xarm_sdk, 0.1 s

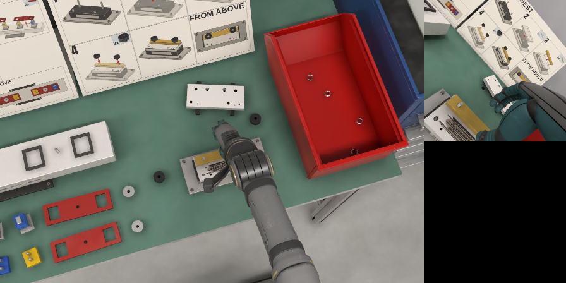R 497 14 94, 0 0 -100, 100 0 0, 43, tips 13 12 105, 20 67 106, 6 67 106. Base. Camera 172 149 1264, 28 -9 -95, -29 -96 1
arm.set_servo_cartesian([497.4, 13.9, 93.8, -179.9, 0.1, 89.7])
arm.set_gripper_position(449)
arm.move_thumb(12.7, 12.1, 104.7)
arm.move_index(20.4, 67.2, 105.5)
arm.move_middle(5.9, 67.4, 105.7)
base.move(0.0, 0.0, 0.0)

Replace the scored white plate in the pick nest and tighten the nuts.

arm.set_servo_cartesian([496.9, 14.4, 73.7, -179.9, 0.1, 89.7])
arm.set_gripper_position(331)
arm.move_thumb(12.7, 18.1, 104.7)
arm.move_index(20.4, 62.2, 105.5)
arm.move_middle(4.9, 61.3, 105.7)
base.move(-0.1, 0.1, 0.0)
